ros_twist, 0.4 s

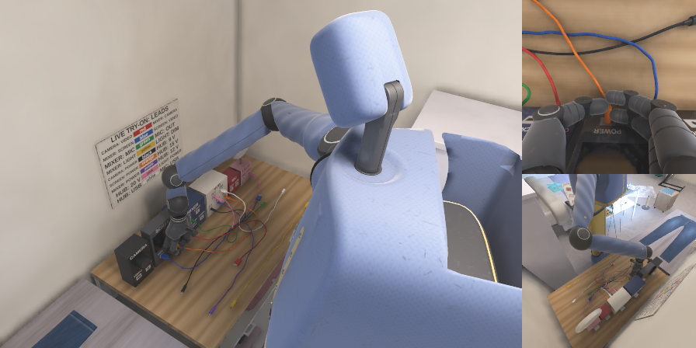R 650 -404 35, 8 -3 -100, 30 95 -1, 0, tips 0 -12 159, 15 3 160, -15 12 160. Base. Camera 96 514 1234, 19 -76 -61, -96 -28 4

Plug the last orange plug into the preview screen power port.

twist: {linear: {x: -0.009, y: 0.002, z: -0.004}, angular: {x: 0.00, y: 0.00, z: 0.00}}
gripper: {position: 0.000}
thumb: {thumb_x: 0.000, thumb_y: -0.021, thumb_z: 0.015}
index: {index_x: 0.000, index_y: 0.023, index_z: 0.011}
middle: {middle_x: 0.000, middle_y: 0.020, middle_z: 0.010}
cmd_vel: {linear: {x: 0.000, y: 0.000}, angular: {z: 0.000}}
